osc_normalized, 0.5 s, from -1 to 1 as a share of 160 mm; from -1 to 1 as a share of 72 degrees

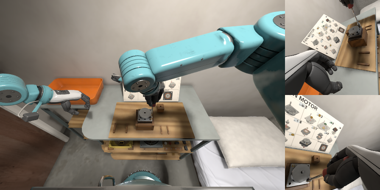R 398 -46 262, -4 -2 -100, 76 -65 -2, 18, tips 15 29 124, 23 62 125, 6 62 124. L 398 287 202, -1 -1 -100, -76 64 0, 31, tips 15 -24 124, 24 -70 125, 6 -70 125. Base. Head 0 47. Camera 143 0 576, 68 0 -73, 0 -100 0

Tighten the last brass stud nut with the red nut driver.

[-0.013, -0.003, -0.002, -0.010, 0.006, -0.773, 0.95, 0.000, 0.000, 0.000, 0.000, 0.000, 0.000, 0.000, 0.000, 0.000, 0.000, 0.000, 0.000, 0.000, 0.000, 0.000, 0.36, 0.000, 0.000, 0.000, 0.000, 0.000, 0.000, 0.000, 0.000, 0.000, 0.000, 0.000, 0.000, 0.000, 0.000]
